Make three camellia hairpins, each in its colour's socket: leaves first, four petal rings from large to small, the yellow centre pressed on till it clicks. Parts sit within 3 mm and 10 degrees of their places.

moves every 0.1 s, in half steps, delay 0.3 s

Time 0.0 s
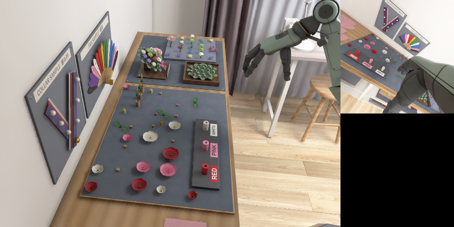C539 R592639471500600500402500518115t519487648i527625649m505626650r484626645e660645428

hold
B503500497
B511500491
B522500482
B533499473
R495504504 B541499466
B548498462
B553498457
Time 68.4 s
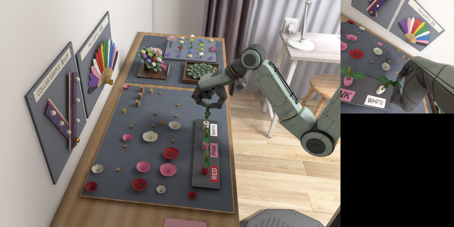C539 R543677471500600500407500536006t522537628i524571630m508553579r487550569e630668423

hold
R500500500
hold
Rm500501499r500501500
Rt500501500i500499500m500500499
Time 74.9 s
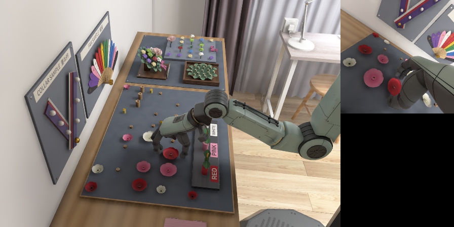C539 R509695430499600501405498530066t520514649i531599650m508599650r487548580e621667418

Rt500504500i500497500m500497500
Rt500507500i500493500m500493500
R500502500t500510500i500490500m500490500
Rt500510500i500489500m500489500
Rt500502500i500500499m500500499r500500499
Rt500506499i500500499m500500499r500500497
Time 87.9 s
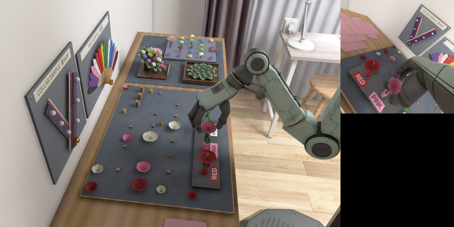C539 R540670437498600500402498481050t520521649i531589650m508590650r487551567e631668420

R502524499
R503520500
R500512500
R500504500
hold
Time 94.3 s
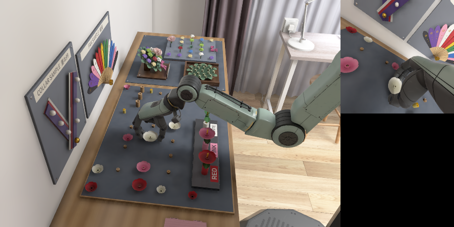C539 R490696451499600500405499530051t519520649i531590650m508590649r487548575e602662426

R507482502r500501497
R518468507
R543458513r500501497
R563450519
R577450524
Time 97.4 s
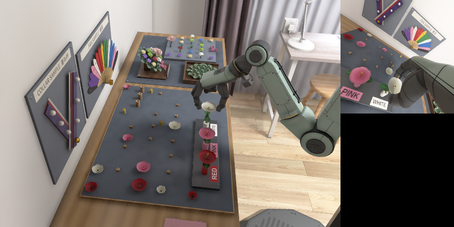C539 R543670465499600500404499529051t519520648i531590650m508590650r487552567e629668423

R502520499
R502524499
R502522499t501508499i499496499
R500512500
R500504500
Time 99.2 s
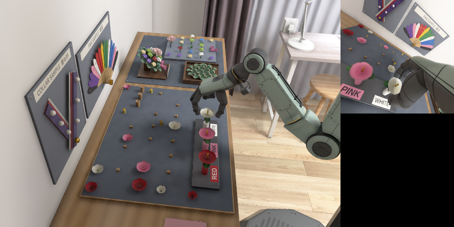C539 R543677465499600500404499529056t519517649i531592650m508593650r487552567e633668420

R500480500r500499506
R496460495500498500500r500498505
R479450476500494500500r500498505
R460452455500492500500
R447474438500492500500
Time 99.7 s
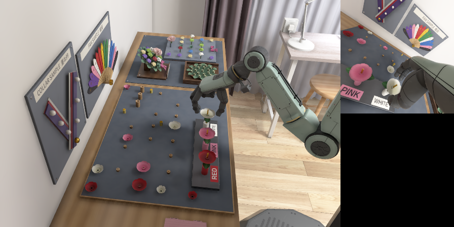C539 R543674465499600501404498529059t519517649i531594650m508595650r487550575e632668421

R441500430500492500500r500500501
R438516427498490501500
R438524427498490501500
R439528428498490501500
R438530429498490501500
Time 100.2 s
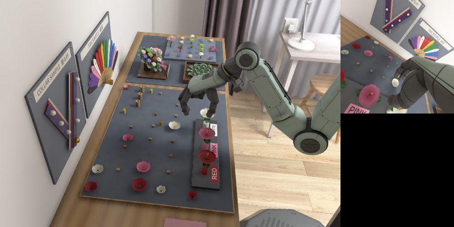C539 R530667450499600501402498522059t519517649i531595650m508595650r487549579e622667424

R438530429500490503500
R439530428500492503500
R441530430498492501500
R439530428498490501500
R438530429500490503500
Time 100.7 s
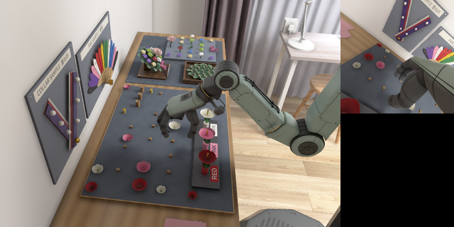C539 R513675429498600501401498512059t519517649i531595650m508595650r487549580e616666421

R439528431500490503500
R443528433498490501500
R447526438498492501500
R455522449500494503500
R464518460500496503500
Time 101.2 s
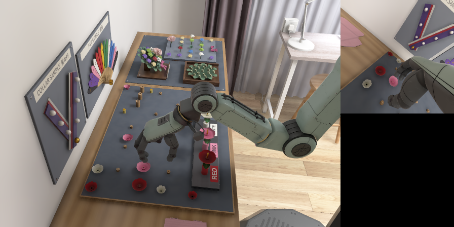C539 R496683409499600500400499503059t519517649i531595650m508595650r487549580e606663416

R476512476498496501500
R487506487
R494502495
hold
hold
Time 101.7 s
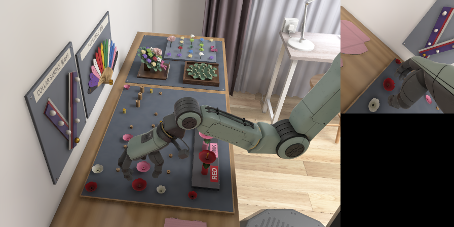C539 R486688398499600500400499498059t519517649i531595650m508595650r487549580e598660413

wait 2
R495508491t500502500i500499500m500499500
R492516483t500506500i499497500m500497500r500500498
R493524485t500502500i500499500m500499500r500499500
R497530492r500500501
R499526498t500498500r500500501
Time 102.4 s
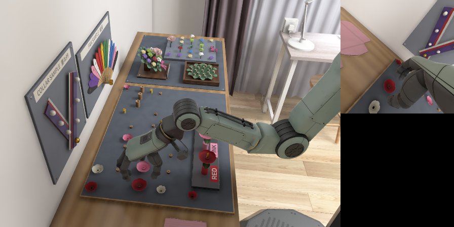C539 R486688397498600500400498498058t519517649i531594650m508594650r487549580e597660412

R500518500
hold
hold
hold
Rt500504500i500497500m500496500
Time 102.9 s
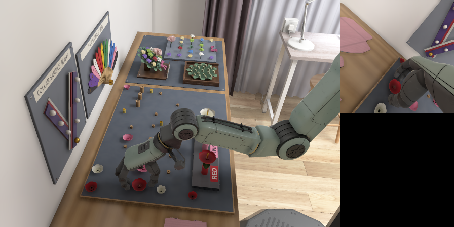C539 R485695395498600500400498498055t519519649i531593650m508593650r487548580e598660412

Rt500507500i500493500m500493500
Rt500510500i500490500m500490500
Rt500511500i500489500
Rt500498500i500499500m500500499
Rt501503499i499500499m500498499r500500499
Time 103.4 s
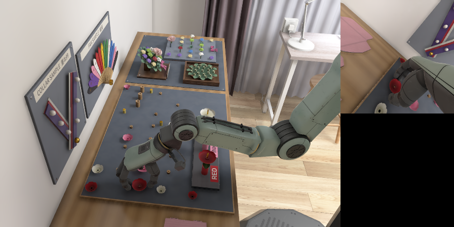C539 R485695395498600500400498498046t519523649i531589650m508588650r487548580e598660412

Rt501505499i499500499r500500497
Rt501506499r500500496
Rt500507499i500497500m500496499
Rr500500497
Rt500507499i500496500m500495499r500500497
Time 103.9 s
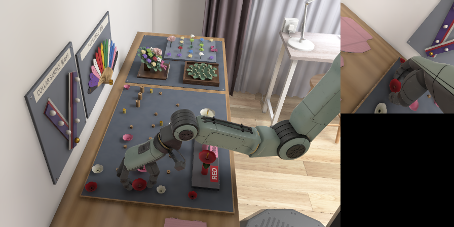C539 R485695395498600500400498498043t520524649i531586650m508586650r487548578e598660412

Rr500500497
Rr500501497
R504492502r500501497
R512476503
R530460510r500501498
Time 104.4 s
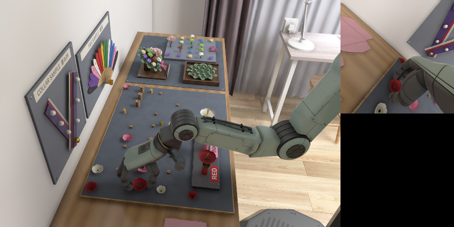C539 R485695395498600500400498498041t519525649i531585650m508586650r487549573e598660412

R555450518t500505499i499497499m500496499r500501498
R573450522500500500500i500497500r500501498
R563462519t500499501m500499501r500498510
R530482510t500496501i500502500m500502501r500498511
R506498501t500501500i500499500m500499500r500499508
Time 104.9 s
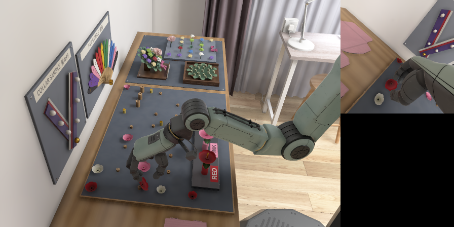C539 R493686398497600500400497498029t520533647i530581649m508580649r487550569e603662413

Rt500500501i500499500m500499500r500500503
R500500500500500500500t500501500i500500501m500499500
R501498502t500505500i500498500m500498500r500500498
Rt500501500i500501500m500501500r500501500
Ri500499499m500500501r500500501
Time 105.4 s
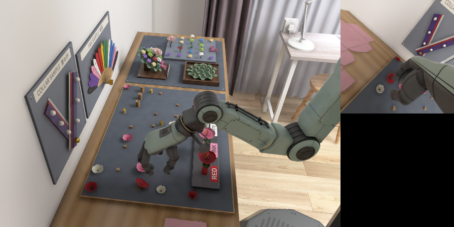C539 R499683399498600500400498498029t520532649i531580650m508579649r487548579e608664414

Rm500501500
hold
Ri500500501
hold
hold
R493504498500514500500t500497500i500503500m500503500
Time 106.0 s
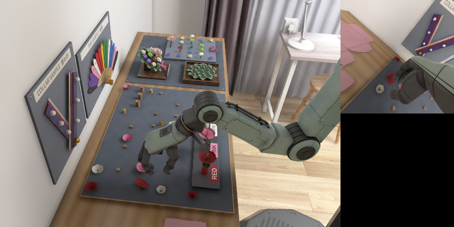C539 R500682399497600500400497498027t520533649i531579649m508579650r487548580e608664414

R488506497500528500500t500494500i500506499m500506500
R486508495500534500500t500491500i500509499m500509500
R485510497499536498500t500489500i500511500m500510500
R485510497500536497500t500490500i500510500m500509500
R483508498502536499500
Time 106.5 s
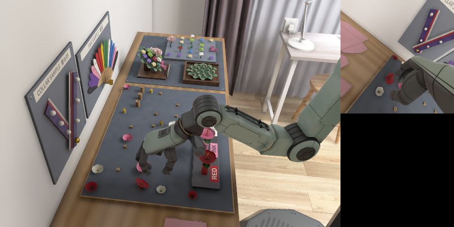C539 R498683399497600500401497512036t519529649i531583650m508584649r487548580e607664413

R484510495500536500500
R484510495500536500500
R485508497500536497500
R485508497499536498500
R485508497500534500500
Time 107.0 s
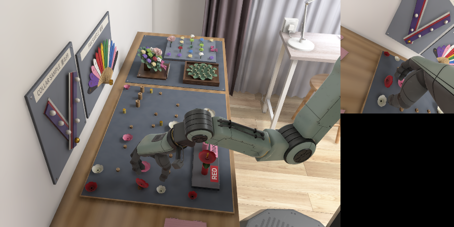C539 R493686398499600500411499546058t519518649i531595649m508594649r487548580e602661408

R488508497502530499500
R492506496502522499500
R494504499500512500500
R497500500500506500500
R498500501500504500500
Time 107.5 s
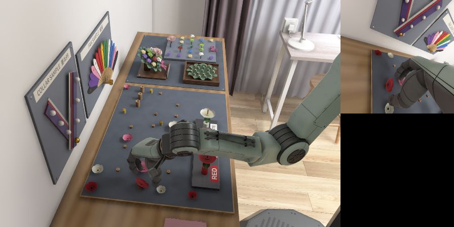C539 R490688397500600500430500572058t519518649i531595649m508594649r487548580e593657403

hold
hold
hold
hold
hold
R493508498
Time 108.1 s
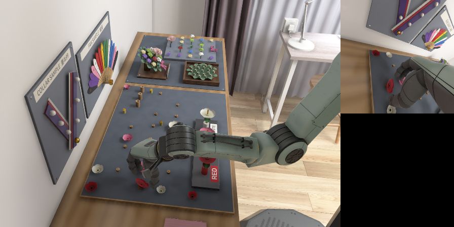C539 R489689397500600500434500575058t519518649i531595649m508594649r487548580e591656402

R486518498500502500500
R487524500
R493526501
R499524498
R502518499
R500508500
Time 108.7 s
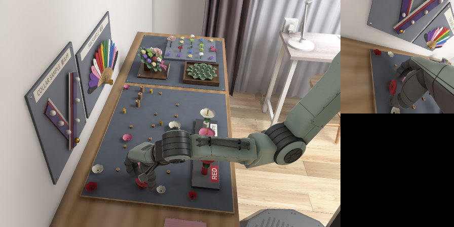C539 R486693397500600500434500576058t519518649i531595649m508594649r487548580e590655402

hold
hold
hold
Rt500506500i500497500m500497500
Rt500507500i500496500m500496500
Ri500496500m500496500
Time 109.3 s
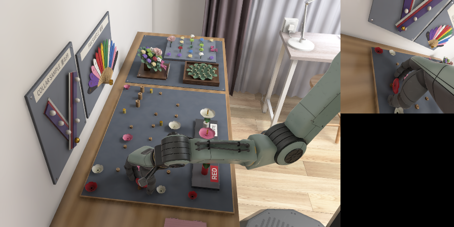C539 R486696397500600500434500575058t519518649i531595649m508594649r487548580e590655402

Rt500504500i500496500m500496500
Rt500503500i500496500m500496500
Rt500503500i500496500m500496500
Rt500504500i500496500m500496500
Rt500504500i500496500m500496500
Rt500499500i500496500m500501500
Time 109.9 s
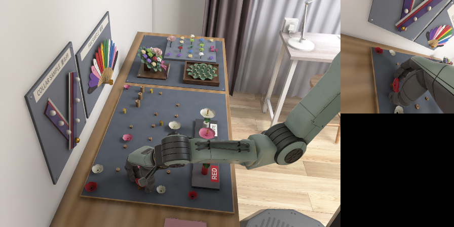C539 R486696397500600500434500575044t520525649i531589650m508588649r487548580e590655402

Rt500502499i500501500m500499500r500500499
Rt500504499i500501500r500500497
Rm500498500r500500496
Ri500498500r500500496
hold
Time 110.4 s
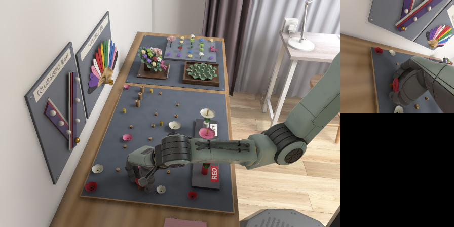C539 R486696397500600500434500575040t519526649i531585650m508586650r487548580e590655402

Rr500501498
Rt501503500i499497500r500501498
hold
R498496501500500497500
R496490501505500494500
R490488500510500487500
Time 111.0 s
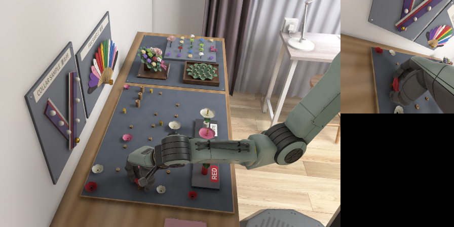C539 R486696397500600500434500575038t519528648i531586650m508585650r487549574e590655402

R480492497515500481500
R473496498520500477500
R470500498521500478500
R472502499518500481500
R473502501515500483500
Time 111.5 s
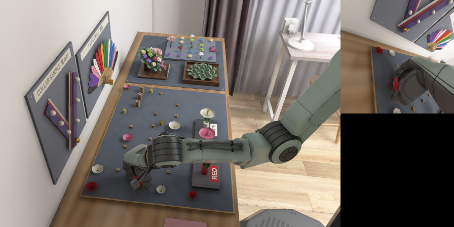C539 R484694397509599507435501576038t520528649i531586650m508585650r487549573e583651399

R476502501513500485500
R483502501510500487500
R489502499508498491500
R492504499508498491500
R490504500507500492500
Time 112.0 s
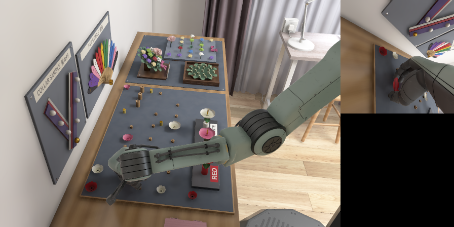C539 R478695398528593524435500576038t520528649i531586650m508585650r487549573e566634392

R492502499507500492500
R494502499505500494500
R497502500503500498500
R500502500502500499500e481460492
R500500500e489476496
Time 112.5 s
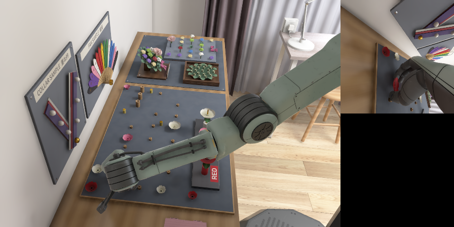C539 R475695398536588531434500576038t520528649i531586650m508585650r487549573e555619388

Re497494500
hold
hold
hold
hold
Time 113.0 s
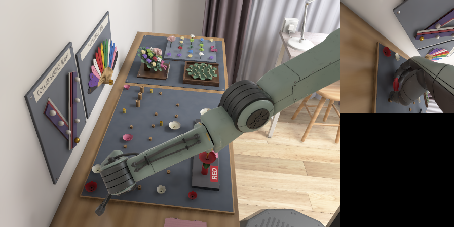C539 R475696398538587532434500576038t520528649i531586650m508585650r487549573e551609386

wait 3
Rt500502500i500498500
Rt500501500i500499500
Rt500499500i500501500m500501500
hold
Rt500499500i500502500m500502500
Rt500499500i500502500m500502500
Rt500496500i500506500m500505500
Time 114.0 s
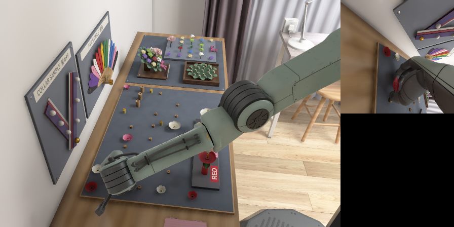C539 R475695398538587532434500576039t519527649i531586650m508585650r487549573e551610386

Rt500492500i500509500m500507500r500499503
Ri500506500r500499504
Ri500502500r500499505
hold
Rr500500502
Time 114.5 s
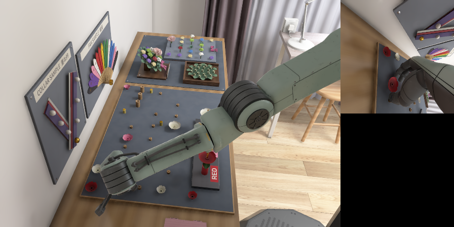C539 R475695398538587532434500576049t519523649i531593650m508590650r487549574e551610386

R500498500e507514502
R499492498498498501500e521542507
R500486500498496501500i500499500e530558512
R501484502e527546512
R504486502498496501500e518538507
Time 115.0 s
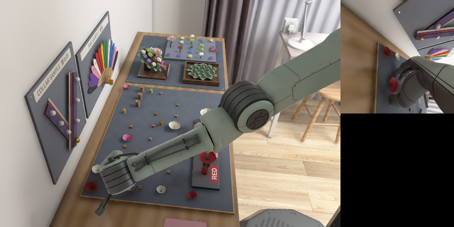C539 R475695398538587532434500575056t519519649i531595650m508593650r487548579e551611386

R501490502496490501500e527546512
R501494502491484502500
R504496502491482502500
R504496502490478503500
R501496502486472505500
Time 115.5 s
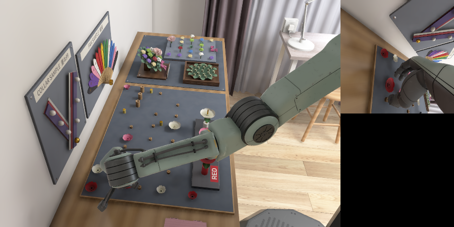C539 R475692398535588532430501572056t519519649i531594650m508593650r487548579e559624389

R502496503485470507500
R505496504485470507500
R505496504485470504500
R504496505485470504500
R501496504485470507500
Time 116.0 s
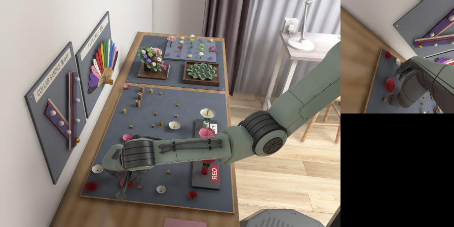C539 R475691398524593528415506553056t519519649i531594650m508593650r487548579e571640396

R502496506485470507500
R504496505484470505500
R505498506484472505500
R503500508485472504500
R503500508484470505500
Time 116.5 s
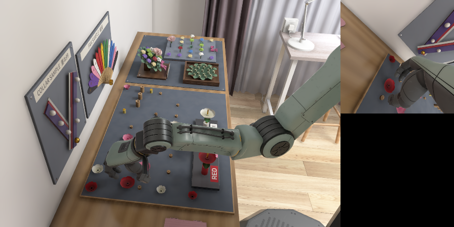C539 R475690399512597520403506525056t519519649i531594650m508593650r487548579e581650404

R503500508484470505500
R503500508486470505500
R502500506488478504500
R501500504491486502500
R500500503494492502500
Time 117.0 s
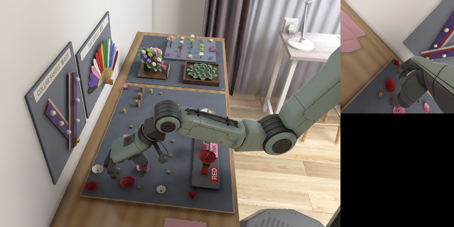C539 R476690400503600508400504495056t519519649i531594650m508593650r487548579e587654411

R500500500497496502500
R500500500498496501500
hold
R501500502499498498500
R501500502497498500500
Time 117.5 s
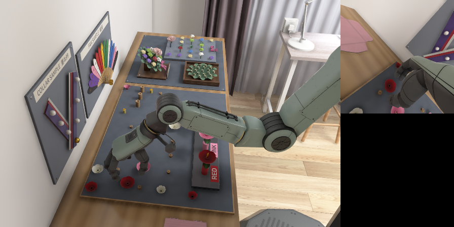C539 R476690400499600501402500481056t519519649i531594650m508593650r487548579e588655415

R500500500498498501500
hold
hold
hold
hold
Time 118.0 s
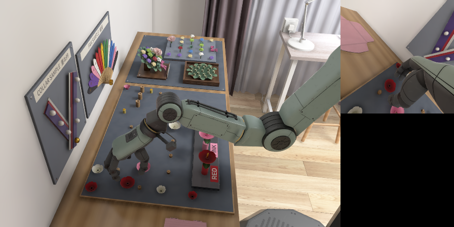C539 R476690401499600500402499479056t519519649i531594650m508593650r487548579e588655415

R497508492
R491518485
R493526488
R496528495
R499524498
R500516500
